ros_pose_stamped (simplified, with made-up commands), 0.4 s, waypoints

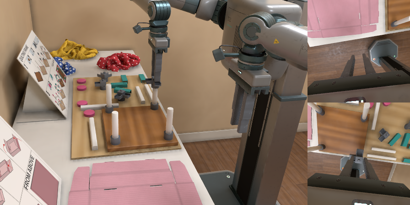R 430 -31 174, 1 0 -100, -1 -100 0, 38. L 313 449 221, 0 0 -100, -2 -100 0, 31. Base. Camera 714 1100 640, -21 -87 -45, -97 22 4
right_pose: {position: {x: 0.4296, y: -0.0312, z: 0.1744}, orientation: {x: 1.000, y: -0.003, z: 0.003, w: 0.002}}
right_gripper: {position: 0.0378}
left_pose: {position: {x: 0.3131, y: 0.4495, z: 0.2209}, orientation: {x: 1.000, y: -0.010, z: 0.001, w: 0.000}}
left_gripper: {position: 0.0308}
base: {forward: 0.0000, left: 0.0000, turn_left: 0.000}

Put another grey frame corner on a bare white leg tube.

right_pose: {position: {x: 0.4579, y: -0.0642, z: 0.2083}, orientation: {x: 0.997, y: -0.075, z: 0.002, w: 0.002}}
left_pose: {position: {x: 0.3129, y: 0.4497, z: 0.2208}, orientation: {x: 1.000, y: -0.010, z: 0.001, w: 0.000}}
base: {forward: 0.0001, left: 0.0000, turn_left: 0.000}
